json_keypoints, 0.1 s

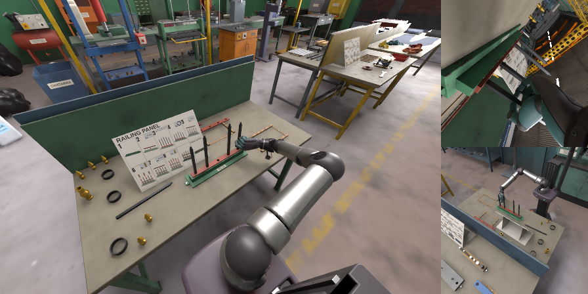R 554 -335 128, 99 14 -2, -15 99 -2, 0, tips 18 33 107, 18 58 109, 5 40 64, -10 43 56, -22 42 51. Base. Head -31 45. Camera 11 109 753, 61 -36 -71, -52 -86 0
{"arm": {"points": [435.2, -352.7, 130.7, 555.4, -345.4, 128.1, 552.4, -325.2, 127.7], "thumb": [18.2, 33.5, 106.8], "index": [18.4, 57.5, 108.9], "middle": [5.5, 40.4, 64.0], "ring": [-10.1, 43.4, 55.5], "little": [-22.0, 41.7, 50.7]}, "base": [0.0, 0.0, 0.000], "head": [-0.542, 0.784]}

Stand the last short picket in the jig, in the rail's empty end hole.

{"arm": {"points": [435.5, -352.4, 130.9, 556.3, -349.5, 128.2, 552.1, -320.5, 127.7], "thumb": [17.6, 26.0, 107.3], "index": [17.9, 65.5, 108.4], "middle": [5.5, 40.9, 66.5], "ring": [-10.2, 42.5, 57.4], "little": [-21.7, 41.1, 52.7]}, "base": [-0.1, 0.2, 0.000], "head": [-0.541, 0.785]}
